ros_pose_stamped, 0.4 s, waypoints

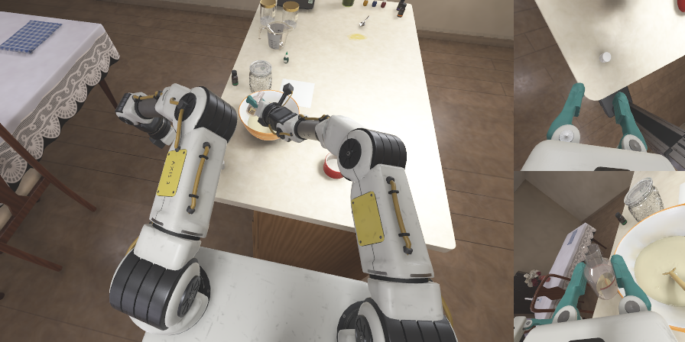R 666 157 198, 70 65 -28, 45 -72 -52, 33. L 480 345 155, 20 -42 -88, -61 -76 22, 42. Camera 13 17 819, 53 11 -84, 21 -98 0
right_pose: {position: {x: 0.6662, y: 0.1571, z: 0.1980}, orientation: {x: -0.798, y: -0.067, z: -0.473, w: 0.369}}
right_gripper: {position: 0.0332}
left_pose: {position: {x: 0.4801, y: 0.3450, z: 0.1545}, orientation: {x: 0.924, y: -0.298, z: 0.166, w: 0.175}}
left_gripper: {position: 0.0419}

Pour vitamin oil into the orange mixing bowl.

right_pose: {position: {x: 0.6737, y: 0.1494, z: 0.2145}, orientation: {x: -0.758, y: -0.194, z: -0.540, w: 0.309}}
right_gripper: {position: 0.0000}
left_pose: {position: {x: 0.4801, y: 0.3447, z: 0.1546}, orientation: {x: 0.924, y: -0.298, z: 0.166, w: 0.175}}
